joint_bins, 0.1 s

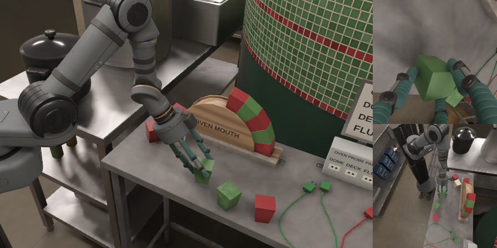R joints 22 -38 43 136 -135 40 -162, 590 -95 72, 45 -36 -82, 86 42 29, 58. Torso joints 936. Base. Camera 243 -755 819, 32 72 -62, 92 -38 3

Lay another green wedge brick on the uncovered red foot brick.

122 132 119 131 139 124 126 93 128 128 128 128
